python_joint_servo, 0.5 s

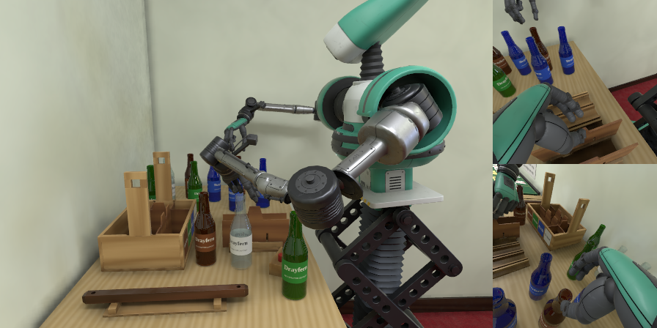R joints -43 78 53 99 123 -69 -36, 410 -412 1015, -8 31 -95, 81 57 12, 42, tips 15 18 124, 24 75 125, 6 75 125, -10 41 66, -22 39 60. L joints 58 27 -60 94 100 -83 -24, 361 -27 929, -50 -1 -87, 0 100 -1, 17, tips 15 -31 124, 24 -63 126, 6 -64 126, -10 -40 66, -21 -39 59. Torso joints 276. Base. Camera 411 916 1238, -3 -98 -21, -100 3 -1
right.servo_j([-0.752, 1.370, 0.919, 1.724, 2.142, -1.202, -0.637])
right.gripper.move(0.042)
right.move_thumb(0.015, 0.018, 0.124)
right.move_index(0.024, 0.075, 0.125)
right.move_middle(0.006, 0.075, 0.125)
right.move_ring(-0.010, 0.041, 0.066)
right.move_little(-0.022, 0.039, 0.060)
left.servo_j([1.009, 0.465, -1.045, 1.632, 1.746, -1.444, -0.414])
left.gripper.move(0.017)
left.move_thumb(0.015, -0.031, 0.124)
left.move_index(0.024, -0.063, 0.126)
left.move_middle(0.006, -0.064, 0.126)
left.move_ring(-0.010, -0.040, 0.066)
left.move_little(-0.021, -0.039, 0.059)
torso.move(0.276)
base.move(0.000, 0.000, 0.000)

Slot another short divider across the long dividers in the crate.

right.servo_j([-0.751, 1.370, 0.920, 1.725, 2.141, -1.201, -0.635])
right.move_little(-0.020, 0.039, 0.060)
left.servo_j([0.987, 0.460, -1.057, 1.606, 1.727, -1.429, -0.443])
left.move_little(-0.021, -0.039, 0.058)
